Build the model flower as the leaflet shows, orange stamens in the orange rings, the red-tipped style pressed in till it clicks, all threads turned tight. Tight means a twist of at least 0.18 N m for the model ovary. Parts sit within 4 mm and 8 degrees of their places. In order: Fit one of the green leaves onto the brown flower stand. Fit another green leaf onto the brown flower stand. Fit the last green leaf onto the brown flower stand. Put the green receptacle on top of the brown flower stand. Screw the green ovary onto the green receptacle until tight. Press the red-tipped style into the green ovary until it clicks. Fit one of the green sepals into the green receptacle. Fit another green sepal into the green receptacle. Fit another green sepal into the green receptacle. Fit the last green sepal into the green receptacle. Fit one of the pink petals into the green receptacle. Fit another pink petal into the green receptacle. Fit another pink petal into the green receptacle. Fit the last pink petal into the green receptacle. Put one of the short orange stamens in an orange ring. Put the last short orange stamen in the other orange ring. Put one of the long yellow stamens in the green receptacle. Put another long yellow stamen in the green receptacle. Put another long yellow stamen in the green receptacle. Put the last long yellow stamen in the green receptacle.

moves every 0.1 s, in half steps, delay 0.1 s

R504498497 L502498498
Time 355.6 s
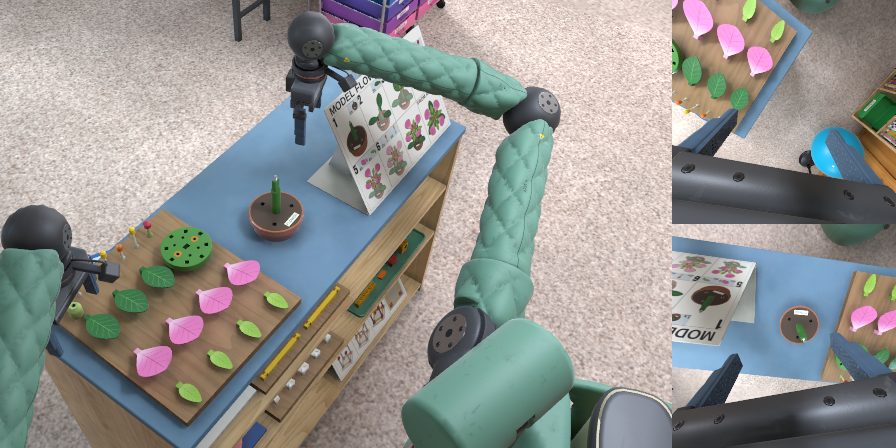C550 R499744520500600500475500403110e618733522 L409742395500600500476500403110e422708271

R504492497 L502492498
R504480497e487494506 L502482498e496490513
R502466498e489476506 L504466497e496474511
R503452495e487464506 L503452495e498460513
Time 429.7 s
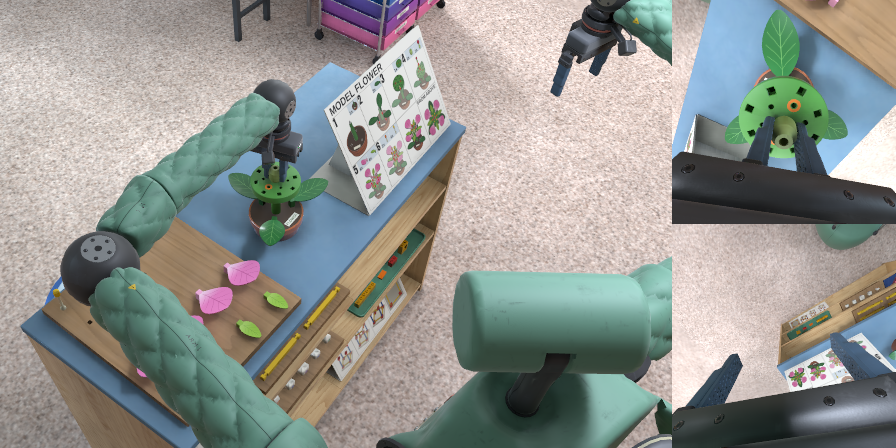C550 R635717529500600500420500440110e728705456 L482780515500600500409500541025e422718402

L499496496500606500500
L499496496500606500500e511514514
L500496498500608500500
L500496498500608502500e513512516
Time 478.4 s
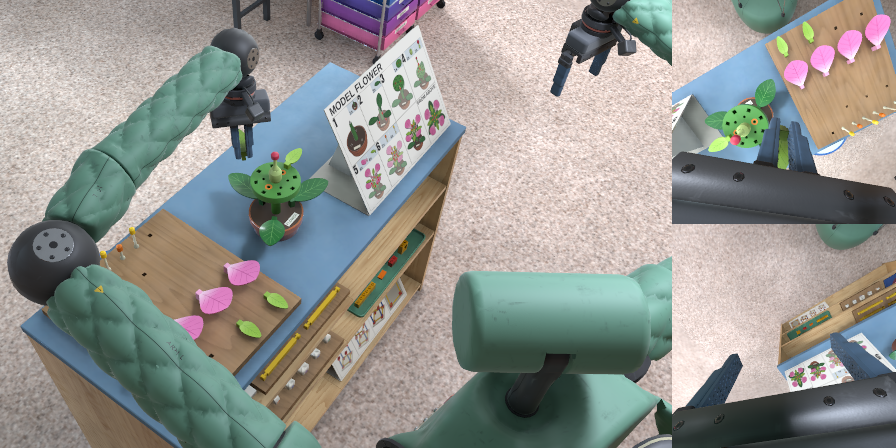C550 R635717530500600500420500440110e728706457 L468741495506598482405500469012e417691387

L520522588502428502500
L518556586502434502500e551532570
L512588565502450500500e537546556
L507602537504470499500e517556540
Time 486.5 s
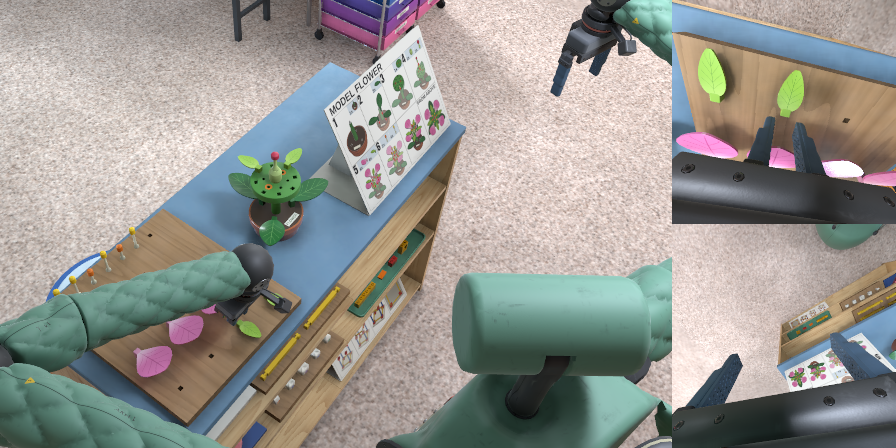C550 R635717530500600500420500440110e728706457 L465808441483598513442500419024e393708349

hold
L500510500e505502515
L500522500
L500526500
L498520498
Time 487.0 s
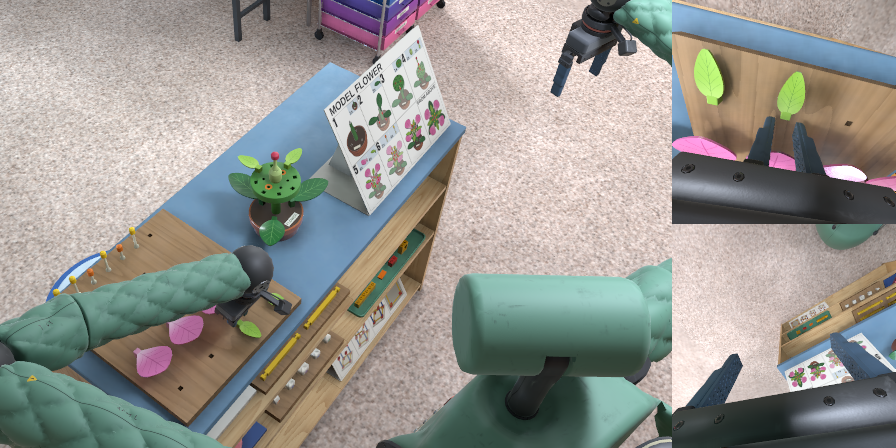C550 R635717529500600500420500440110e728706457 L466811441483598512442500419024e394709350

L499514496
L499508496
L500506498
L500502498500500500476
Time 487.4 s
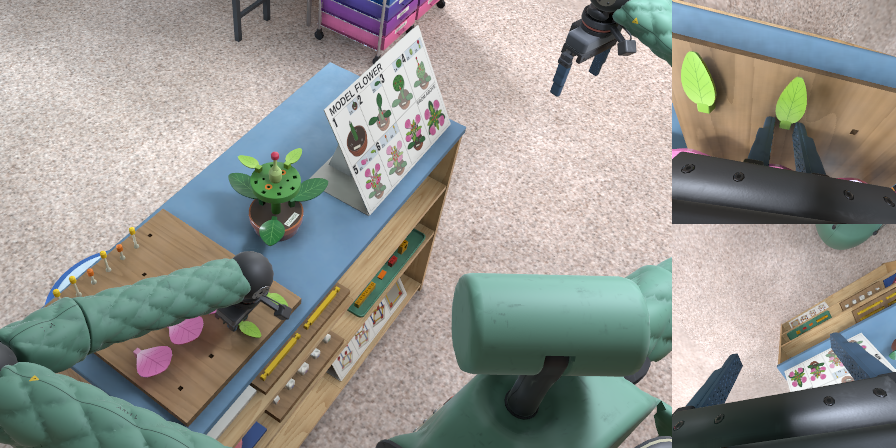C550 R634717530500600500420500440110e728706457 L465815441483598512442500419024e393711351

L502500498
hold
hold
hold
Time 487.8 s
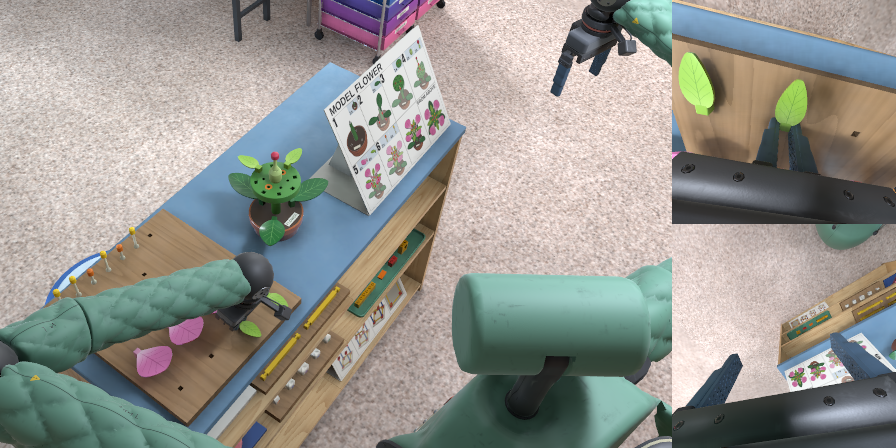C550 R635717530500600500420500440110e728706457 L465815441483598512442500419012e393712352

hold
L500496498
L500490498
L500484498
L500478498
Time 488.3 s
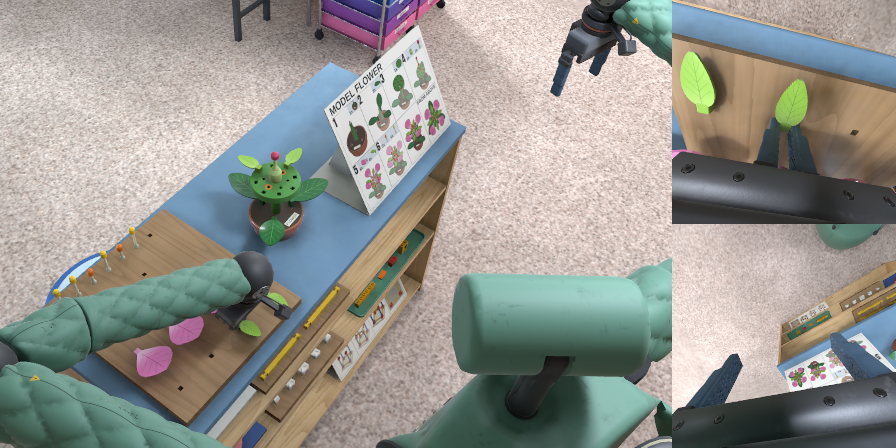C550 R635717530500600500420500440110e728706457 L465814441483598512442500419012e393711351

L500474498
L500460498e502480498
L500444498e506466497
L500420498e506460491
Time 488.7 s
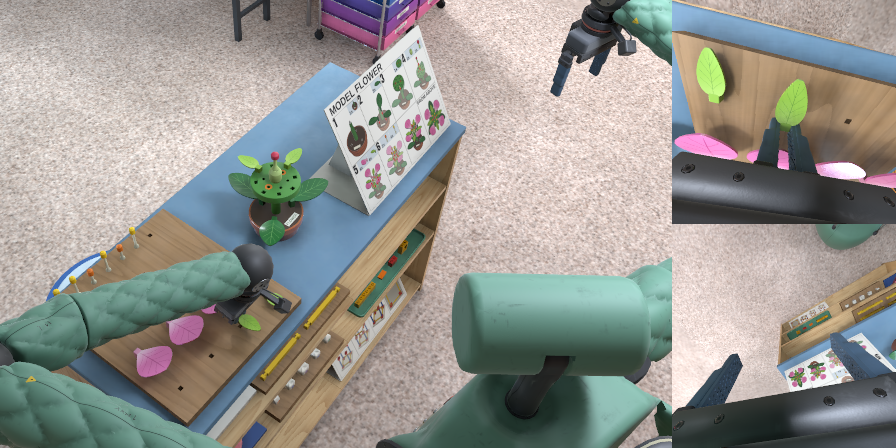C550 R634717530500600500420500440110e728706457 L465807441483598513442500419012e393708350

L500402502500504500500e508454486
L504394524500516500500e511448496
L509394547500528500500e517450513
L512394565500542498500e521458525
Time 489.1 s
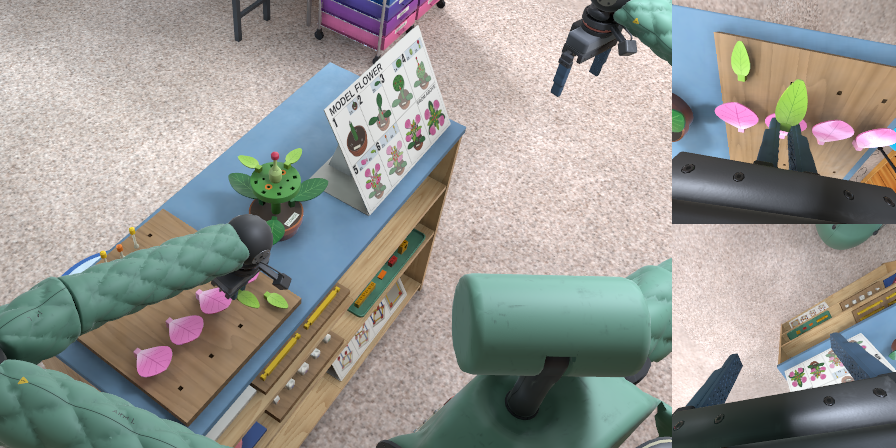C550 R635717529500600500420500440110e728706457 L466787445484598514435500424012e395698346

L511400571498554498500e519468529
L511404573498560498500e518476533
L513402573500560500500e519480537
L513402571500560500500e522484545
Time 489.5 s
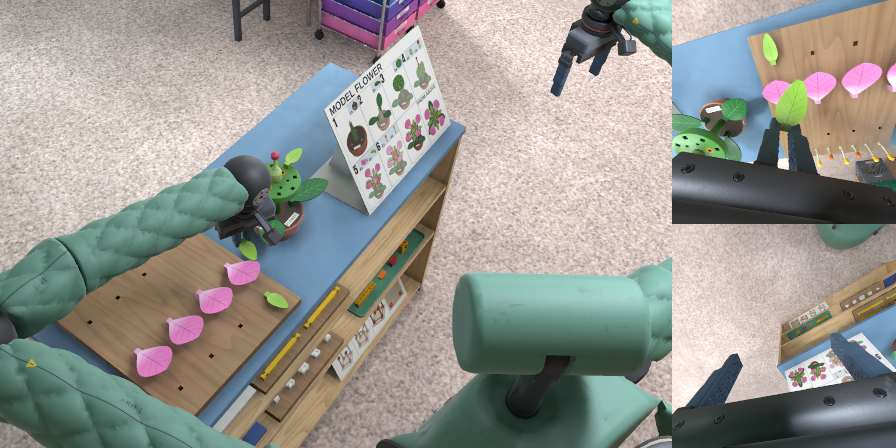C550 R635717530500600500420500440110e728706457 L469765461491598517410500456012e399689350

L513404571500560500500e523488549
L514406577500562500500e527492558
L515416585500562500500e531498572
L518446598500562500500e539512593
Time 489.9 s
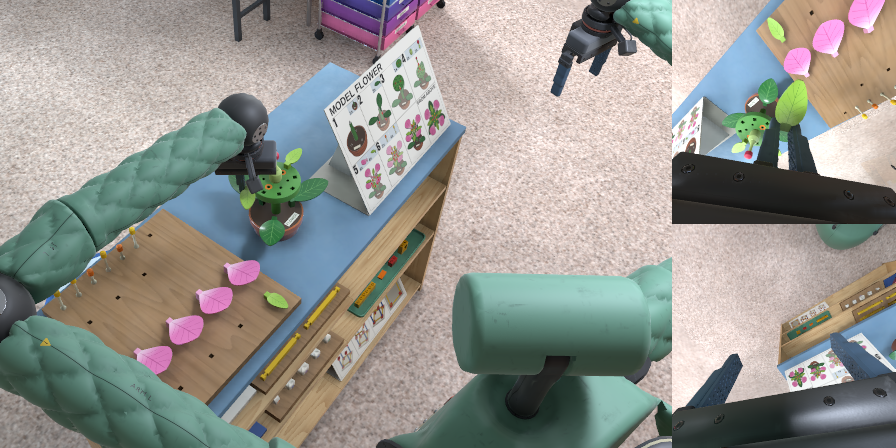C550 R635717529500600500420500440110e728706457 L472745478500598519400500500012e403685359

L520482608500560500500e543528604
L516528601500554500500
L514562587500548502500
L508590555500532502500e523564569
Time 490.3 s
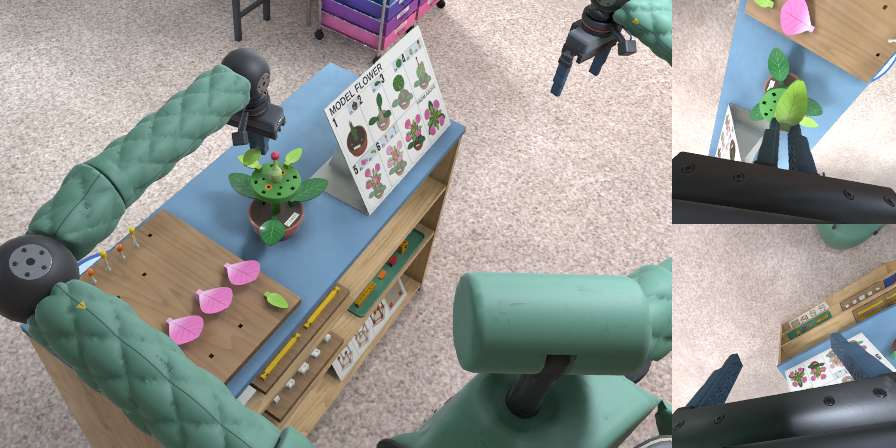C550 R635717530500600500420500440110e728706457 L476745501508598515409501542012e411690377

L505602526502516500500e510560545
L501594506502506500500
L500574498
L499556496
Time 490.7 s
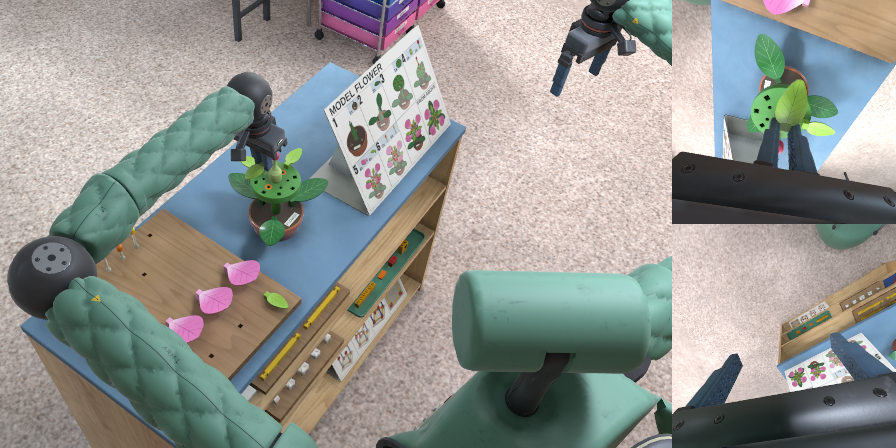C550 R634717529500600500420500440110e728706457 L477765507510598514415501552012e413701386

L499540496
L499528496e507516515
L500516498
hold
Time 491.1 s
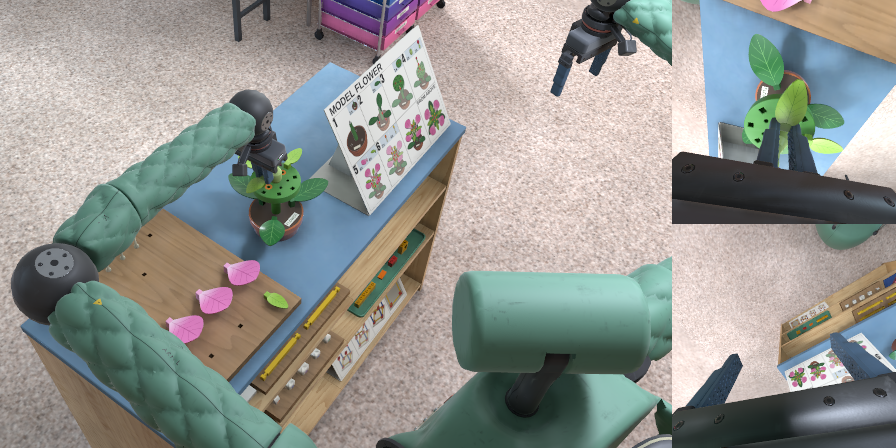C550 R635717530500600500420500440110e728706457 L477774507509599514415500552012e412706387

L499500496
hold
hold
L499502496502502502500
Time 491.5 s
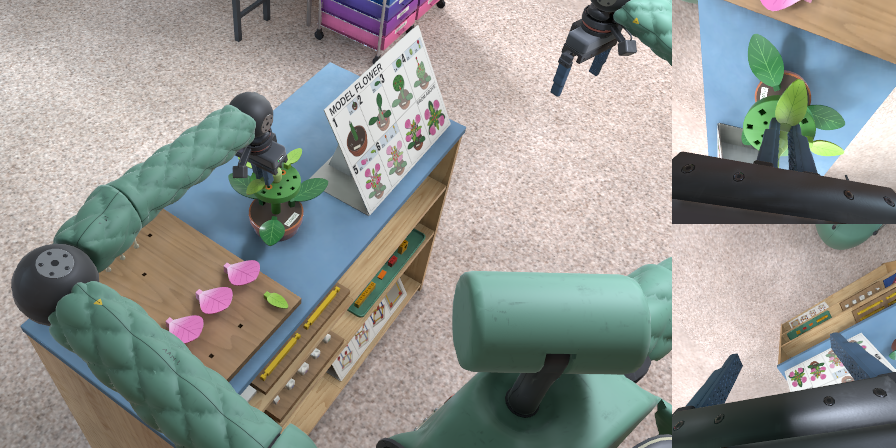C550 R635717529500600500420500440110e728706457 L477775507509598515415500552012e412707387

L499510494
L499512494
L499512496
L500512498
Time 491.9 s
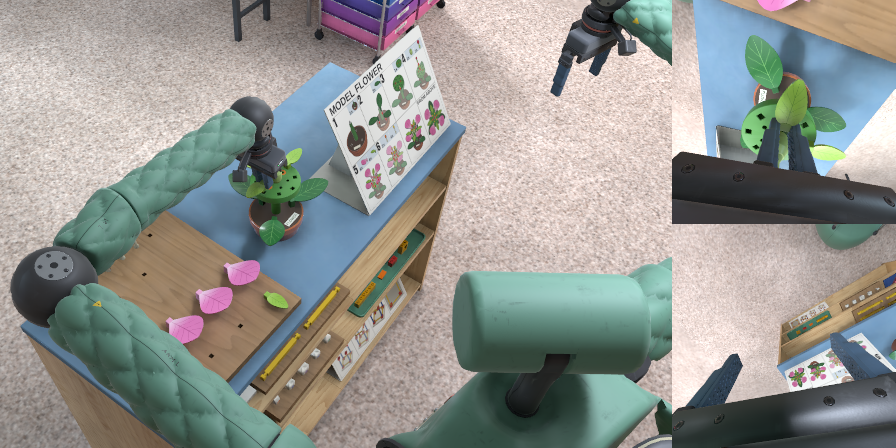C550 R635717530500600500420500440110e728706457 L477777506509598515415499553012e411708387

L500512498
L499512496
L499514494
L497510494
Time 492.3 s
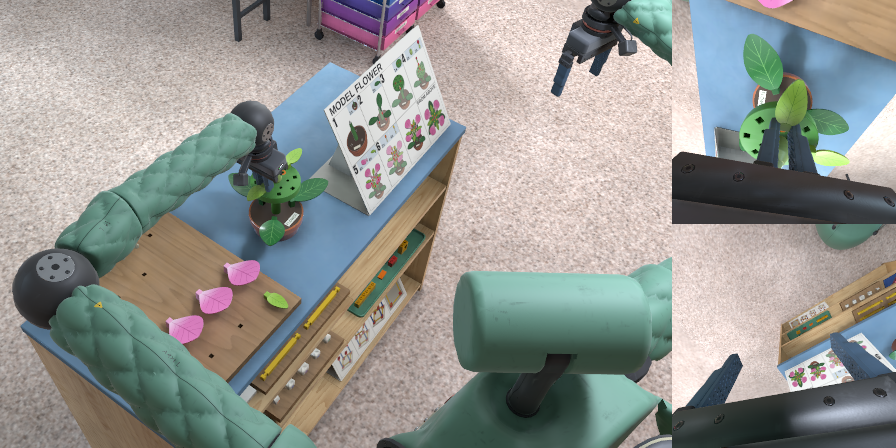C550 R635717530500600500420500440110e728706457 L477780507509598516415499553012e411710387

hold
hold
L499498496
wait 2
L497496494498500500510
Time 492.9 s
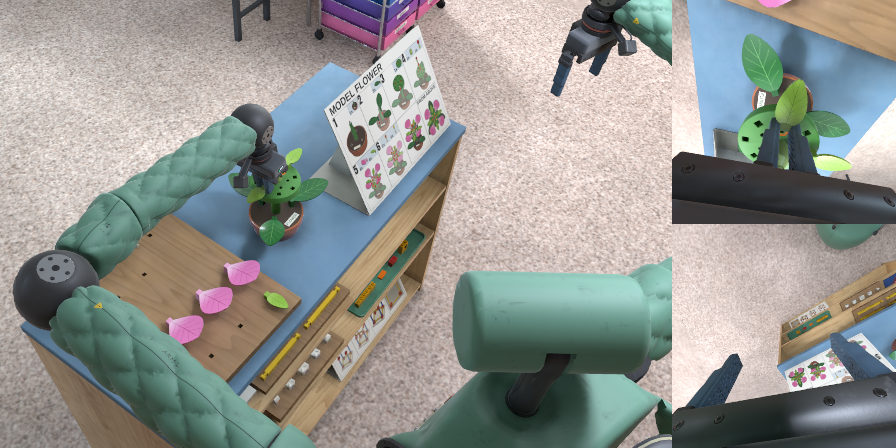C550 R635717529500600500420500440110e728706457 L477781507509598516415499553012e411710387

L497496494498500500507
hold
hold
L502496498
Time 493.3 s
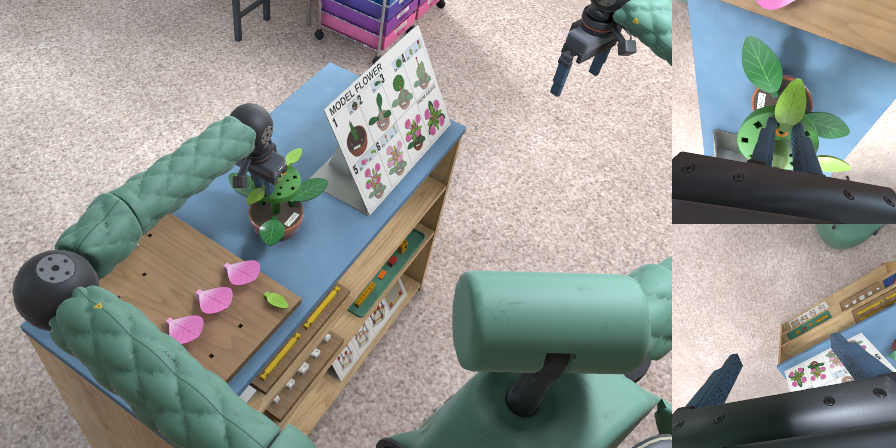C550 R634717530500600500420500440110e728706457 L476781506509598515415500553019e411710387

L502490498
L500478498
L500462498e510484508
L499444496
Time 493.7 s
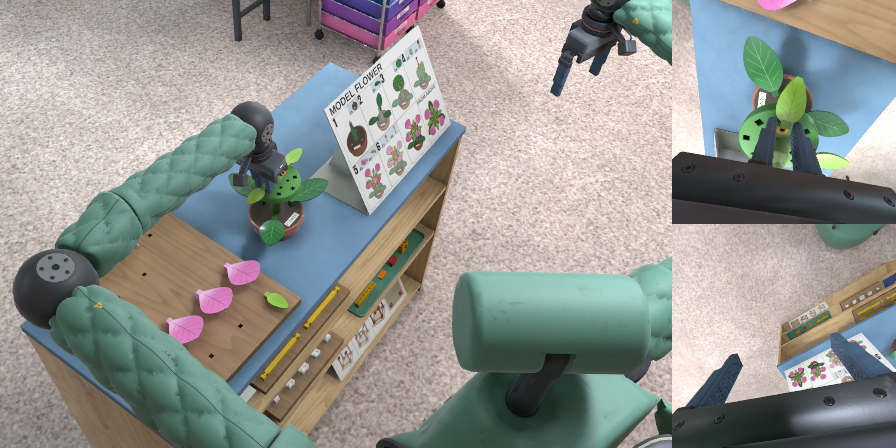C550 R635717530500600500420500440110e728706457 L477779507509598515415500553019e411710387

L499420496
L499400496500500500505e513462504
L502386487500506502500e514450499
L503380473498516502500e511450494
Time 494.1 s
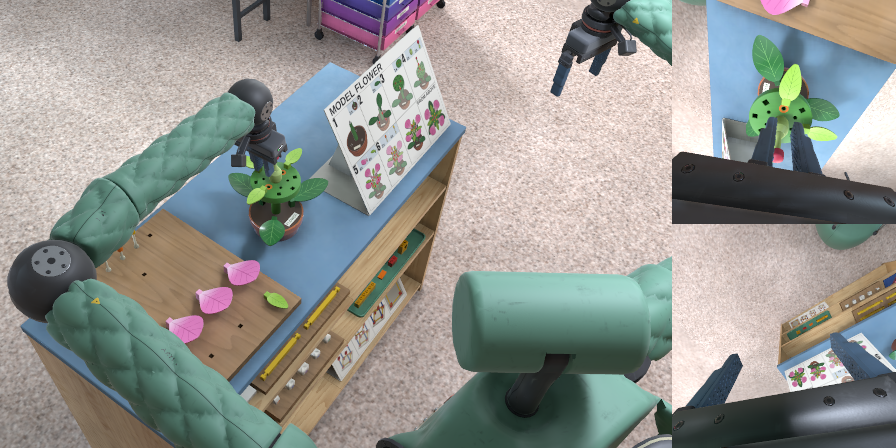C550 R635717529500600500420500440110e728706457 L476764506509598515415500553019e412702386

L503394438493534505500e501460482
L505418406490554510500e490470469
L506464385490566512500e481490463
L507508379488572514500e474506460
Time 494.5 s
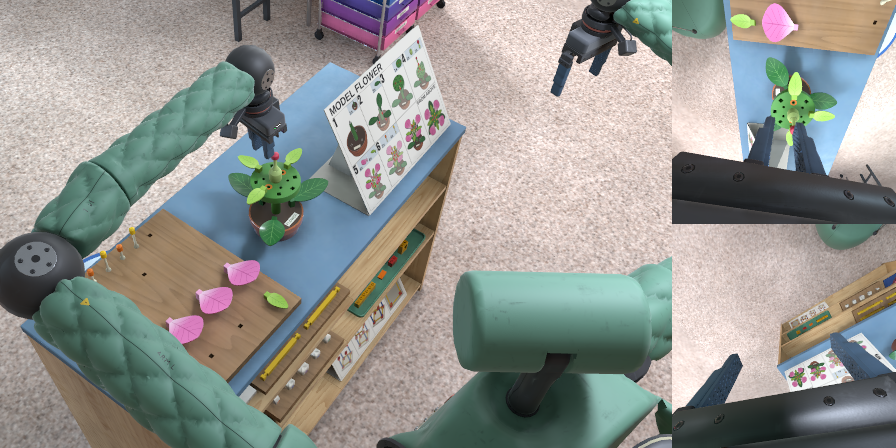C550 R635717530500600500420500440110e728706457 L478741494507599509431499572024e411691378

L503554392489576516500e475526472
L501590414491576518500e479540487
L501614439495576519500e484552501
L500622455497576519500e487556506
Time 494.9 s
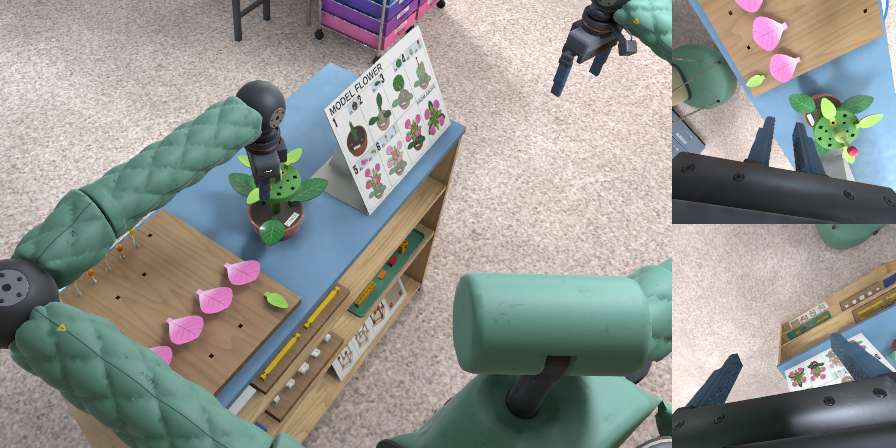C550 R635717529500600500420500440110e728706457 L478751473498600501479499598024e405694370

L500622464501574518500e489556508
L500620465503570518500e489554504
L500616465505562515500e486556499
L500610467506550511500e487558498
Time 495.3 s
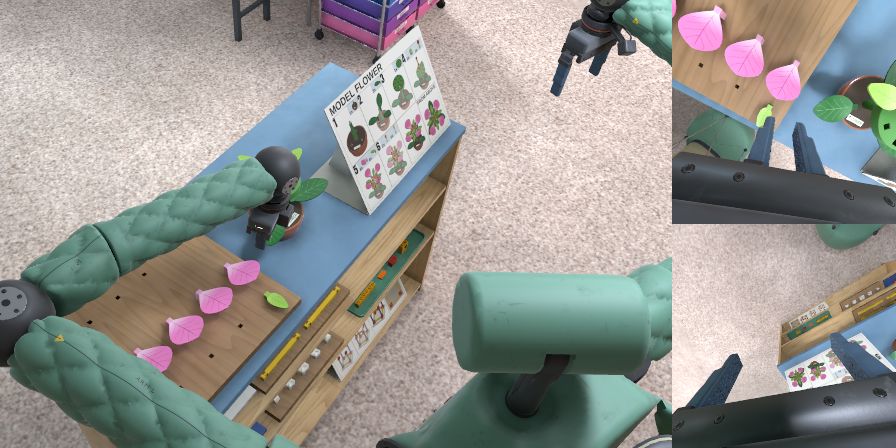C550 R635717530500600500420500440110e728706457 L478778464485599506535500594024e402705369

L501600473503532506500e492554503
L501584482502516502500e500546510
L501560492e500540510
L501542496e502530512
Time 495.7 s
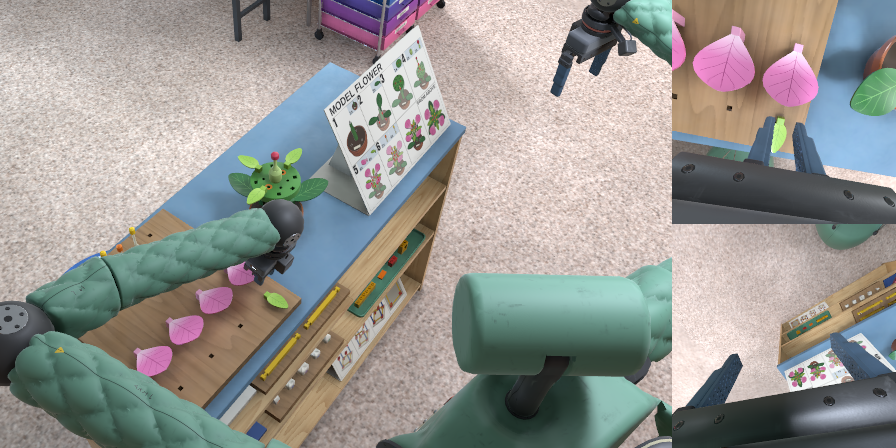C550 R634717529500600500420500440110e728706457 L478800459482598513558500581024e399716368

L500528498e507522515
L500518498
L499508496
L499500496
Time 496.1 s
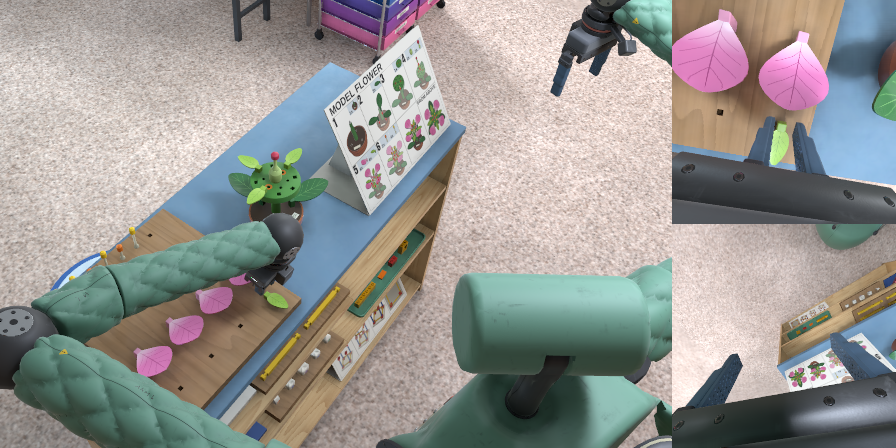C550 R635717530500600500420500440110e728706457 L479808459482598513558500581024e399720369

hold
hold
L502510498
L502520498498500502500
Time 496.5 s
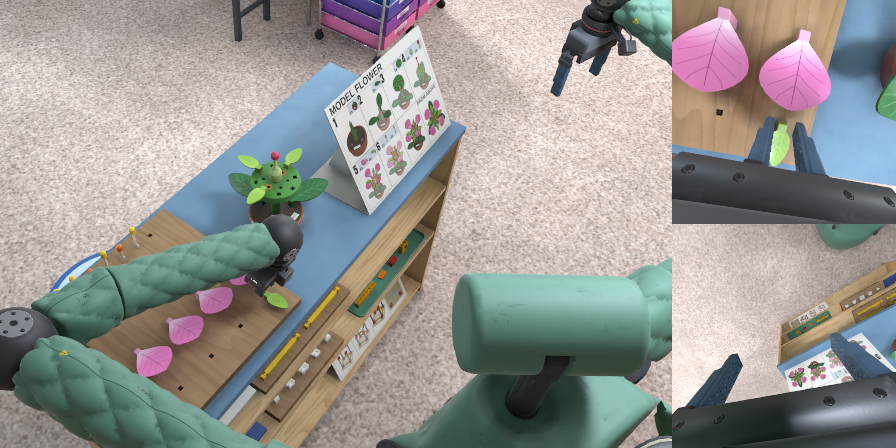C550 R635717529500600500420500440110e728706457 L479808459483598513558499581024e399721369

L500524498
L500520498
L499514496
L499508496
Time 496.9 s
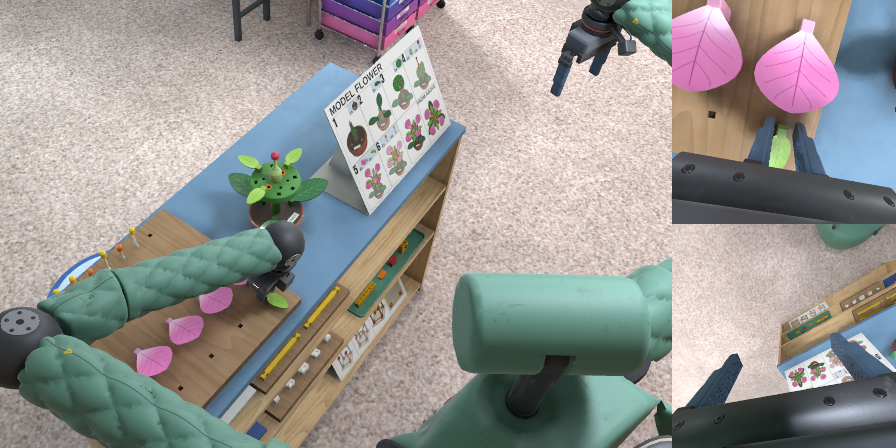C550 R635717530500600500420500440110e728707457 L479814459482598512558501581024e400723370

L500504498
L500502498500500500476
hold
hold
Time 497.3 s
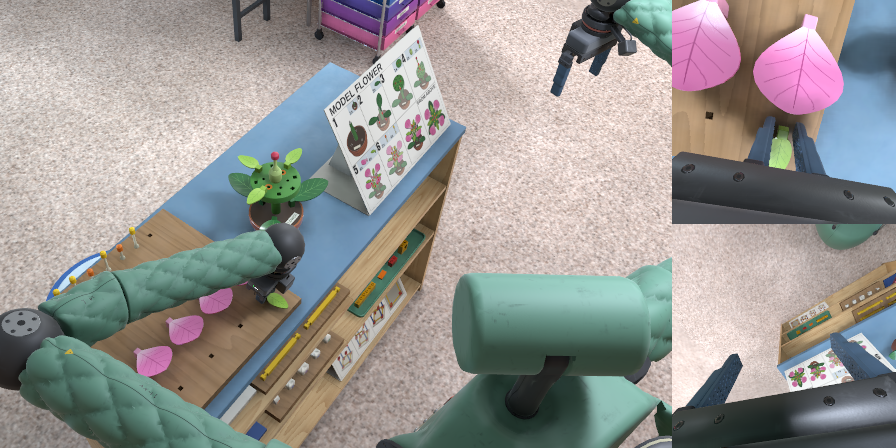C550 R635717529500600500420500440110e728706457 L479815459482598512558501581018e400724371

hold
L500496498
L500490498
L500482498
L500474498502500500500
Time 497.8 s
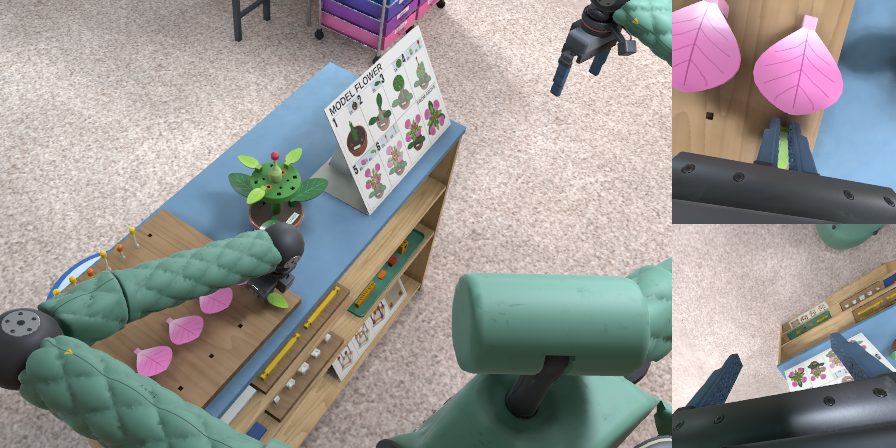C550 R635717530500600500420500440110e728706457 L479815459482598512558501581012e400724371

L500468498
L500456498
L500440498
L500414500e504454497
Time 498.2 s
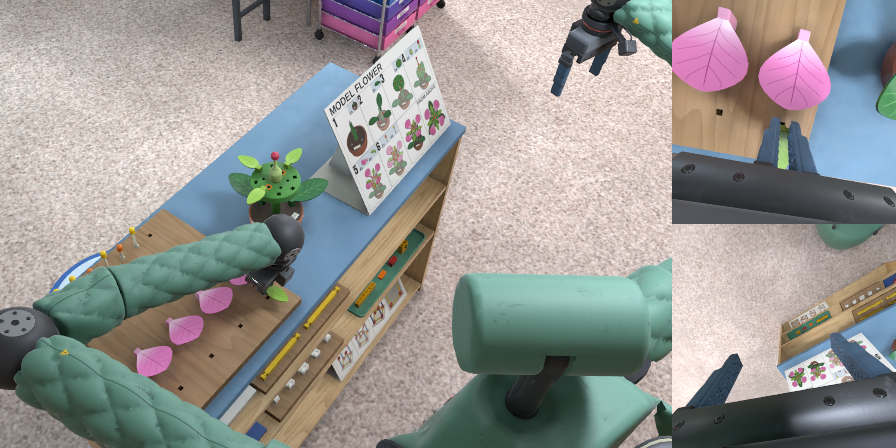C550 R635717529500600500420500440110e728706457 L479807459482597513558500581012e399721369

L503394504e508442501
L506384519500498500500e514440510
L510382535498498498500e523446524
L510380545498498498500e528446532
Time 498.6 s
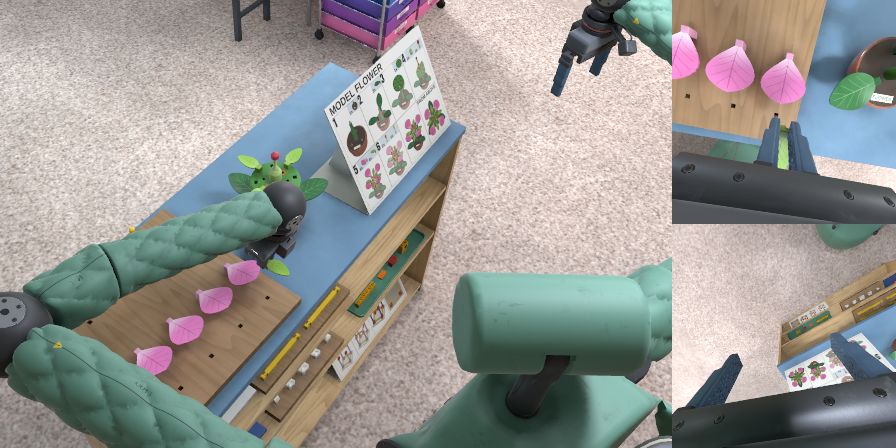C550 R635717529500600500420500440110e728706457 L479785462482598513558500582012e400709368

L511380549500496498500e530446531
L511380547500496498500e532448531
L510382545e535450534
L512386553500498498500e540454542
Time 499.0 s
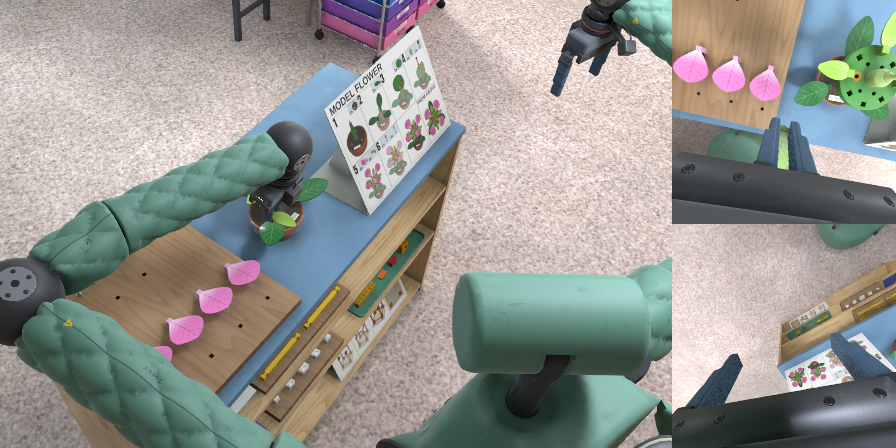C550 R635717530500600500420500440110e728706457 L482759473483598511556500583012e406696373

L514396567500496498500e548460554
L520426588500496498500e558476575
L525464605e565496590
L523514606500498500500e564520594
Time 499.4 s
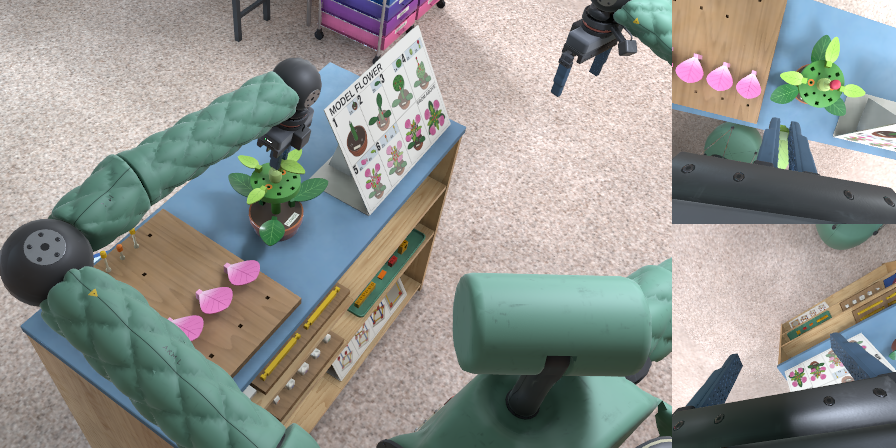C550 R635717529500600500420500440110e728706457 L486740490484598509554501584012e415687383

L519554596e556538587
L512588567502498500500e537556569
L506604533e519564547
L502598510e508558531
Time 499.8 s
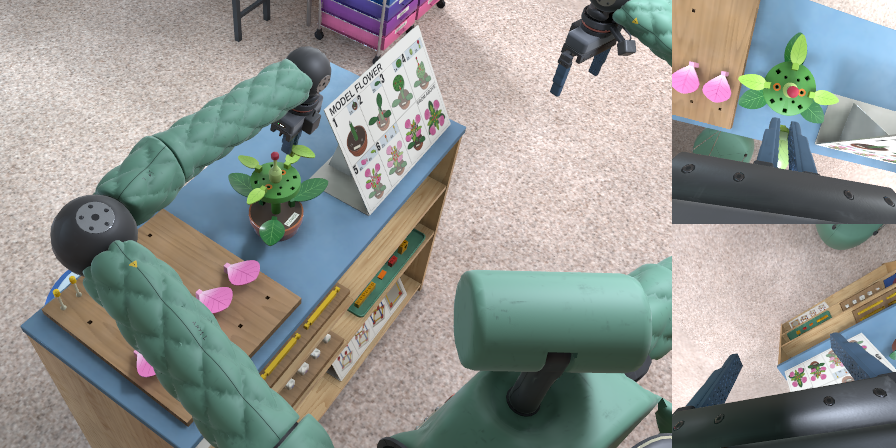C550 R635717530500600500420500440110e728706457 L490754509485598508553501585012e426693398

L500580500e502550520
L499560496e503540518
L501544496e505532515
L502528498
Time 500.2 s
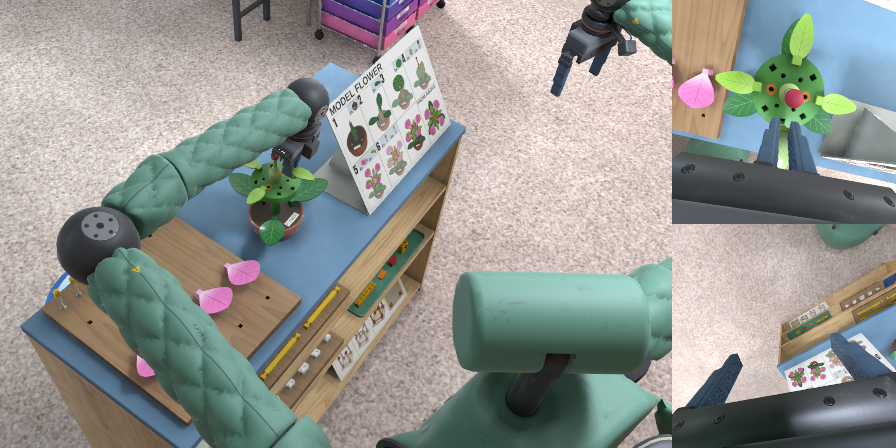C550 R634717529500600500420500440110e728706457 L490770510485598509553500585012e425702401

L502520498
L499508496
hold
hold
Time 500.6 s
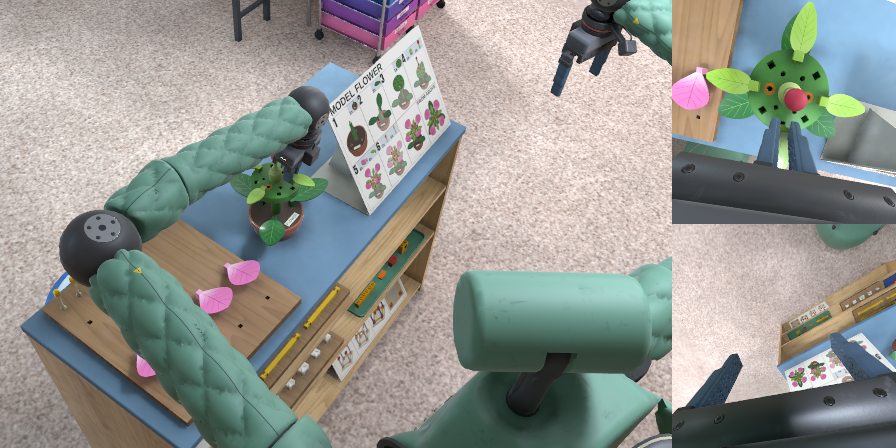C550 R635717530500600500420500440110e728706457 L490774510485598509553500585012e425705402

hold
L500504498
L500514498500500498500
L499516496
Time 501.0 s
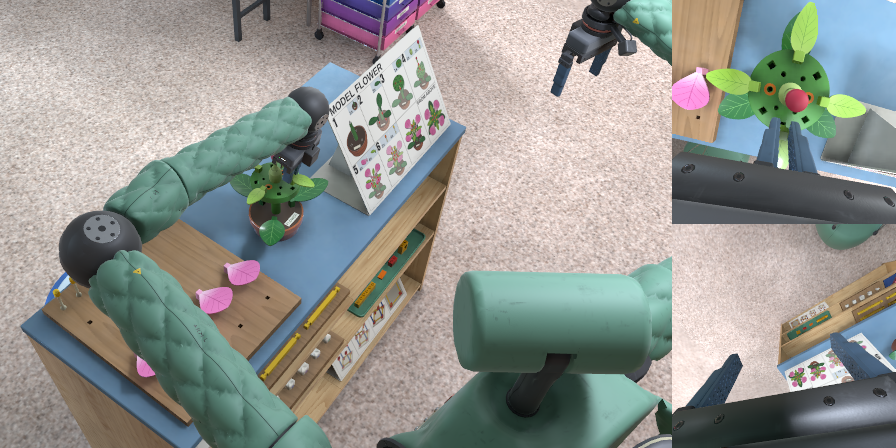C550 R635717529500600500420500440110e728706457 L490775510485598509553500585012e425705402

L499510496
L499510496
L499512496
L499512496
